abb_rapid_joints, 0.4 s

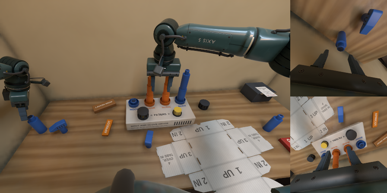R joints 102 32 -96 91 -83 90 -109, 502 -131 238, 6 -2 -100, 20 98 -1, 50. L joints 99 42 -120 58 -87 86 -50, 546 453 136, -15 31 -94, -90 -44 0, 62. Torso joints 366. Base. Head -8 41. Camera 113 -12 542, 75 -11 -65, -14 -99 0
T_ROB_R: MoveAbsJ [102.4,31.5,-95.6,91.0,-82.9,89.9,-109.5], vmax, fine, tool0;
T_ROB_R: g_MoveTo 50.5;
T_ROB_L: MoveAbsJ [99.0,42.4,-119.9,57.9,-87.0,86.2,-50.1], vmax, fine, tool0;
T_ROB_L: g_MoveTo 62.4;
Set_torso [365.7];
Set_base [0.0,0.0,0.0];
Set_head [-8.1,40.9];

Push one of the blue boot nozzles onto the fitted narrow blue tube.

T_ROB_R: MoveAbsJ [95.2,30.4,-99.2,103.4,-88.9,82.8,-90.3], vmax, fine, tool0;
Set_base [-0.1,0.0,0.0];
